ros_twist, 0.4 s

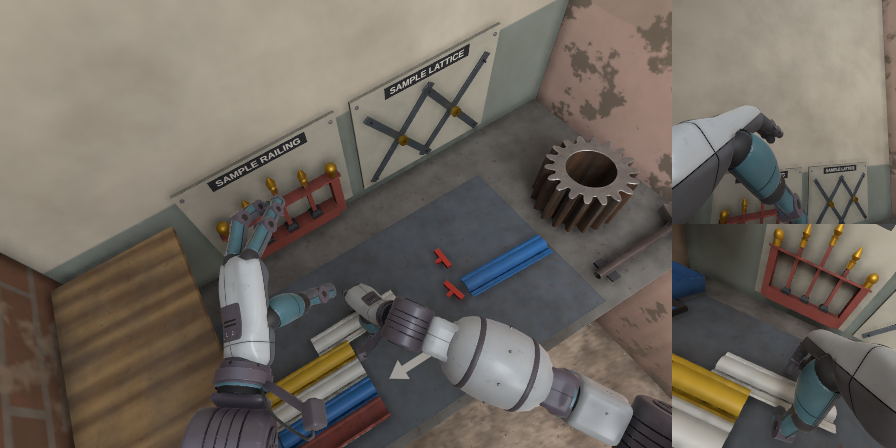R 650 95 33, -2 18 -98, 98 22 2, 39, tips 20 18 146, 22 99 147, 9 54 87. L 613 140 527, 62 -57 -54, -75 -23 -62, 119, tips 21 14 152, 30 -130 154, 6 -130 154. Camera 333 84 1017, 52 -1 -85, -28 -95 -16

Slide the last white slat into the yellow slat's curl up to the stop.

right_twist: {linear: {x: 0.001, y: -0.247, z: 0.013}, angular: {x: 0.67, y: 0.52, z: 0.22}}
right_gripper: {position: 0.042}
right_thumb: {thumb_x: 0.002, thumb_y: -0.002, thumb_z: 0.000}
right_index: {index_x: -0.001, index_y: 0.004, index_z: 0.003}
right_middle: {middle_x: 0.000, middle_y: 0.000, middle_z: 0.007}
left_twist: {linear: {x: 0.000, y: 0.000, z: 0.000}, angular: {x: 0.00, y: 0.00, z: 0.00}}
left_gripper: {position: 0.119}
left_thumb: {thumb_x: 0.000, thumb_y: 0.000, thumb_z: 0.000}
left_index: {index_x: 0.000, index_y: 0.000, index_z: 0.000}
left_middle: {middle_x: 0.000, middle_y: 0.000, middle_z: 0.000}
